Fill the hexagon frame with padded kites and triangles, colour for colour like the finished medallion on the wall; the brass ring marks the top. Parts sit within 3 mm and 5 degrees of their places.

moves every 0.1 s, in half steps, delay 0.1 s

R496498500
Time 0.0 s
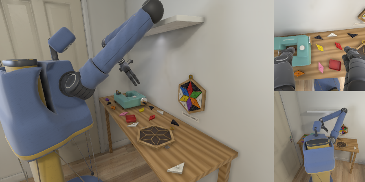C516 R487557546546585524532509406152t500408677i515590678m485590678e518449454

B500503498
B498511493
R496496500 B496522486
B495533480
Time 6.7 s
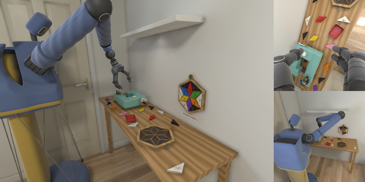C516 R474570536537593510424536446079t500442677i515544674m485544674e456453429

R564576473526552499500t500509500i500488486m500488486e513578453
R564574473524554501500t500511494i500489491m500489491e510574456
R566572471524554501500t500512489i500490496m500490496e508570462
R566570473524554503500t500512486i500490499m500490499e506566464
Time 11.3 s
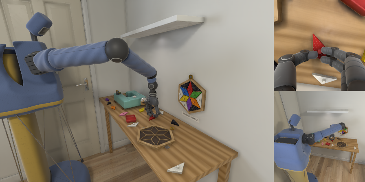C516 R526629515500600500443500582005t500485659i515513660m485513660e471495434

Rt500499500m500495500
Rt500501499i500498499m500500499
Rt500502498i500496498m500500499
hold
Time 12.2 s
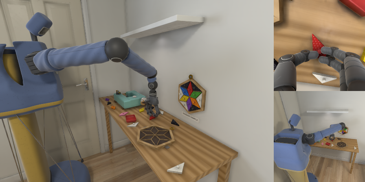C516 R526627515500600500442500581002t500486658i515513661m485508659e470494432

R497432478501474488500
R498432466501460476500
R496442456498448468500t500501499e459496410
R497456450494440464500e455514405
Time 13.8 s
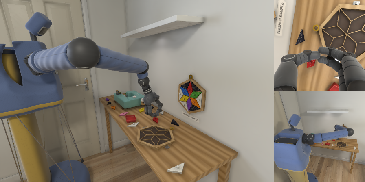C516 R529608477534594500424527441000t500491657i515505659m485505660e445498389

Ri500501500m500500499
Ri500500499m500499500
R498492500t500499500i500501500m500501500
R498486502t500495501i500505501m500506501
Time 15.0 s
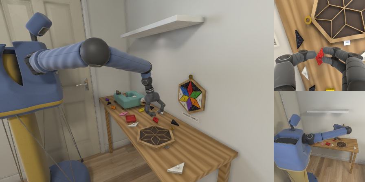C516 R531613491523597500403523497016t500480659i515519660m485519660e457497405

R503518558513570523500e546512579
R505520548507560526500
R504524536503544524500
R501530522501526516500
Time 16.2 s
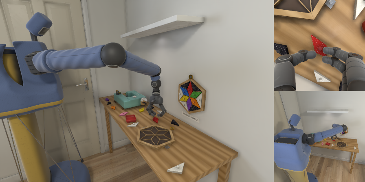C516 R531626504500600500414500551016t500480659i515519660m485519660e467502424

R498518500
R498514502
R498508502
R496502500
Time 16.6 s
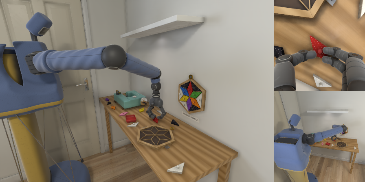C516 R531629504500600500414500551016t500480659i515519660m485519660e468504425

R496498500
hold
hold
Rt500506500i500496500m500496500
Rt500507500i500495500m500495500
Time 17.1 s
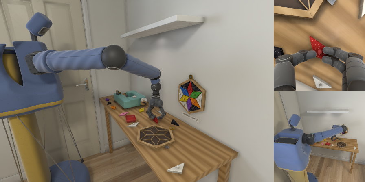C516 R531629504500600500414500551014t500481659i515518660m485518660e468504424

Ri500495500m500495500
Rt500504500i500495500m500495500
Rt500500499i500498500m500495500
Rt500498500i500500499m500495500
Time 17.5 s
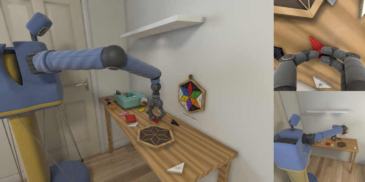C516 R531629504500600500414500551003t500486659i515514661m485512660e468504424

Rt500498499i500500499m500495500
Rt500502499i500498499m500500499
Rt500504498i500496499m500500499
R498488500
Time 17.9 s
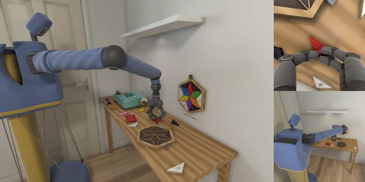C516 R531629504500600500414500551002t500486658i515514660m485509659e468504424

R498478498500498500500
R496464492500490498500i500496498
R497450482500480494500e487474475
R496440468501466484500
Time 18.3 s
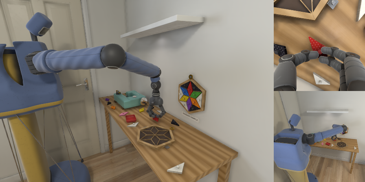C516 R531623502502600500410502544002t500487658i515514661m485509659e466501421

R494438456499452474500
R493448442493438472500
R495456438489430475500
R498468434485426485500
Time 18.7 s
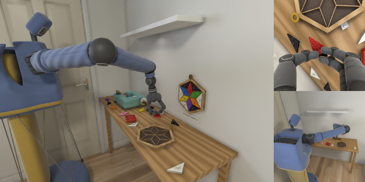C516 R531612489521598501402521497002t500487658i515514661m485509659e456497404

R498476432482426493500e463498446
R500484430480424497500e466496454
R500490430480424499500e470500460
R498498430480424501500e472504464
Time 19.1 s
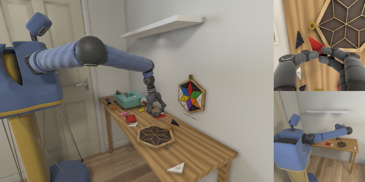C516 R532609474523597500419519444002t500487658i515514661m485509659e448496393

R498504430480424503500
R500514430483424511500
R502520434487428521500
R503530444492438528500
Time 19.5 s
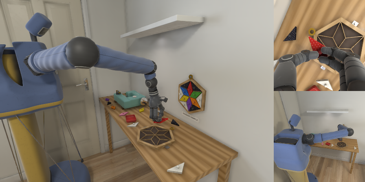C516 R532613461515599500453507412002t500487658i515514661m485509659e445498388

R504536458496450528500
R502538472499466520500e524500529
R499532484499480510500e519502523
R495518490e508504508
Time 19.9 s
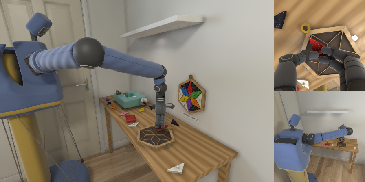C516 R532622454500600500479500402002t500487658i515514661m485509659e449498393

Re504504504
Rt500502500i500495497
hold
hold
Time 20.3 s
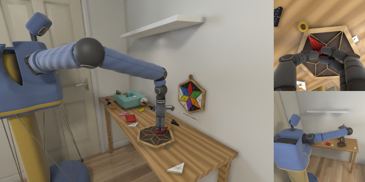C516 R532622454500600500479500402001t500487659i515513660m485509659e449498393

hold
R502500504496500498500t500502499i500498500m500499500
R504504504492500496500t500502499
R502510504t500502499
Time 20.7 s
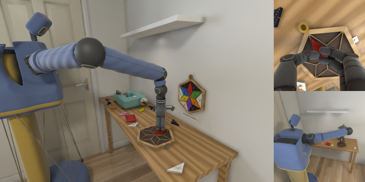C516 R533623455501600498479498402000t500489658i515509659m485508659e450498395

R496514502i500499500m500499499
R494514500
R494512500t500501500i500499500m500499500
R496508500
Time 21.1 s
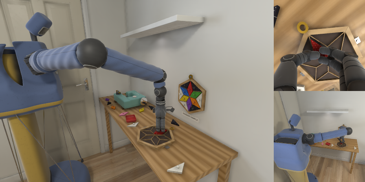C516 R532626455502600497479497402000t500490657i515508659m485506657e451498396

R496510500
R498508500
Rm500500501
R498504498t500501500i500499500
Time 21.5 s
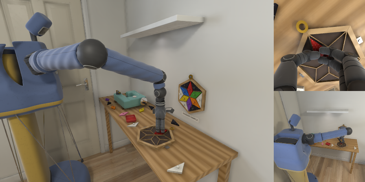C516 R532627455502600497479497402000t500491657i515508659m485506658e451499396

hold
hold
R498498498
R498496498t500498501i500503501m500503502
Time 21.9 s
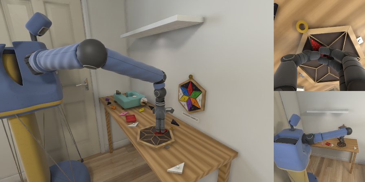C516 R532627455502600497479497402000t500491657i515508659m485506658e451499396

R498496498t500493501i500507501m500509502
Rt500490501i500510501m500512502
Rt500490501i500509500m500512502
Ri500505500m500509502
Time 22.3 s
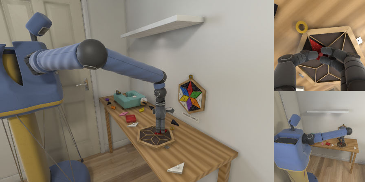C516 R533627454502600497479497402011t500482658i515516660m485515659e451499396

Rt500496501m500507502
R498496502t500497501
R498490502m500504501
R498484500t500499501m500503501
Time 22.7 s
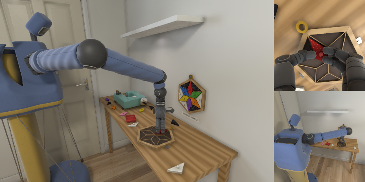C516 R533626455502600497479497402019t500478659i515518660m485521660e451499396

R496476500t500501500m500499500
R496470500502500500500t500502500m500497500
R498472502504500502500
R498478502504500502500
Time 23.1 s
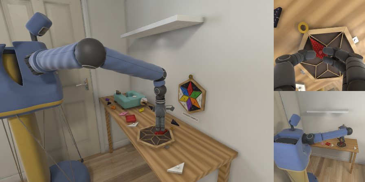C516 R532622454501600498479499402017t500479659i515518660m485520660e450498394

R498484502504500502500
R498488500m500499500
hold
hold
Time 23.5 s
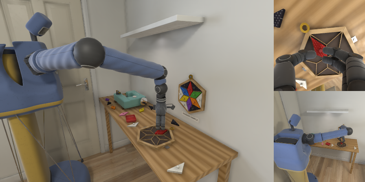C516 R532620454500600500479500402016t500480659i515518660m485519660e449498393

hold
R494502500504508506500
R490508497505514510500
R490512497504510508500
R490516499
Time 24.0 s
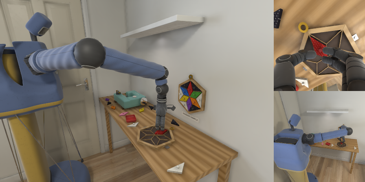C516 R531621454496600503473501404016t500480659i515518660m485519660e450499394

R492516502
R494516502
R496512502
R496510500
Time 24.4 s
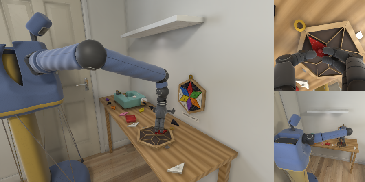C516 R531625454495600503473501404016t500480659i515518660m485519660e450500395

hold
hold
hold
Rt500504500i500496500m500496500
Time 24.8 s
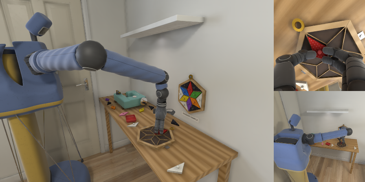C516 R530627454495600503473501404014t500481659i515518660m485518660e450500395

Rt500505500m500495500
Ri500495500m500495500
Rt500504500i500495500m500495500
Rt500504500i500495500m500495500
Rt500501500i500501500m500495500
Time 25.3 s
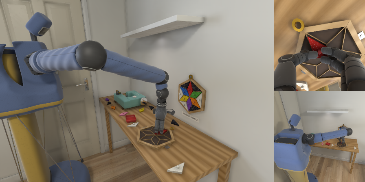C516 R530627454495600503473501404004t500485659i515513660m485511660e450500395

Rt500500499i500499499m500498500
Rt500501498i500497498m500500499
Rt500503498m500500499
R498492502
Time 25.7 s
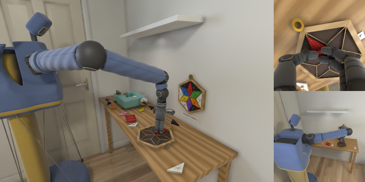C516 R530627454495600503473501404003t500486658i515513660m485509659e450500395

R498486502500502498500i500496499
R500480502496504494500
R504482502493504488500m500499500
R504488504491504487500
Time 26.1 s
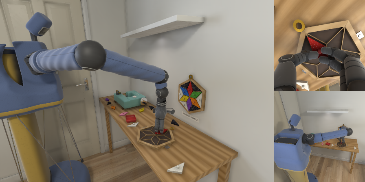C516 R531624454498600501471501404002t500486658i515513661m485509659e449500393

R504496502493504488500
hold
hold
hold
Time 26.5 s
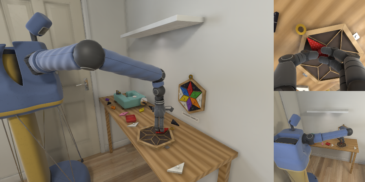C516 R532624454505600497469499405002t500486658i515513661m485508659e449500393

R496500502496502494500
R496502502494504492500
R494502502496502494500
R496502500
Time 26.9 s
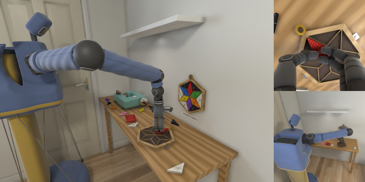C516 R532625455508600495467498405002t500486658i515513661m485508659e448500392

R494504500
R494506500
R496506500
R498506500i500495497
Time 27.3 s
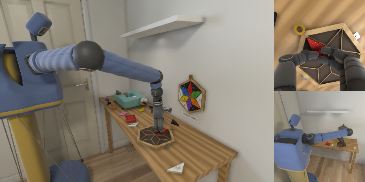C516 R532627454509599495468498405002t500486658i515513661m485508659e448501392

R498504502
R498502502
Re504512504
hold
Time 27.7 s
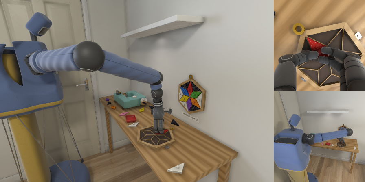C516 R532628454509599494468498405002t500486658i515514660m485508659e449502392

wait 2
Rt500502500i500496499
R498496500t500501500i500499500
Rt500499500i500501500m500501500
Rt500497500i500502500m500503500
Rt500496500i500504500m500504500
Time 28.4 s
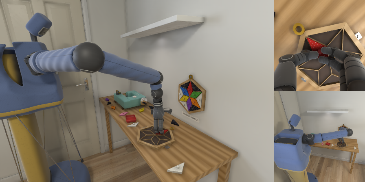C516 R532628454509599495468498405003t500486658i515514660m485509659e448502392

Rt500495500i500505500m500505500
Rt500494500i500503500m500508501
R496494502
R496490504m500505501
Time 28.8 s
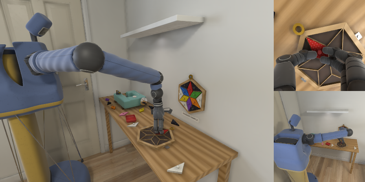C516 R532628454509599495468498405014t500480658i515518660m485515659e448502392

R496484506500502498500t500501501
R493470518500506496500
R488456531502510492500
R481448553505518482500
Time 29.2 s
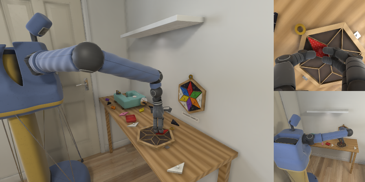C516 R531623458511599495464499407016t500480659i515518660m485519660e447501391

R474450569508524470500
R467458586512528465500
R465464598516530463500e492498492
R464472608520532471500
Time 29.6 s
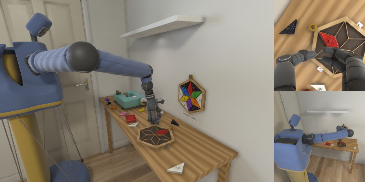C516 R526614475534594498448517416016t500480659i515518660m485519660e444501387

R464474616523536481500
R463482620526538493500
R463488622528536500500
R463490622528536504500e548492569
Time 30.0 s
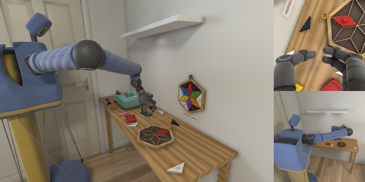C516 R519610500542591504431535437016t500480659i515518660m485519660e452500397

R461494622526538505500e550486577
R463500622526538505500e550496581
R463508622526536509500e548504585
R466510618519536517500e549504597
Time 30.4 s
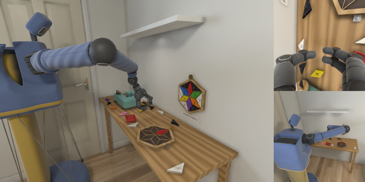C516 R513611522541591509417541462016t500480659i515518660m485519660e463497415

R470514611512536529500e548502607
R475520599504532538500e546502617
R479522587496528542500e541504622
R484524569492522540500e534512616
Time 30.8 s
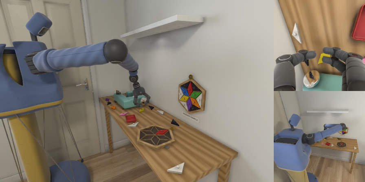C516 R507615544522597507404523486016t500480659i515518660m485519660e473497440

R487526555490518536500
R490530538493512524500
R493528524495508512500
R495516510
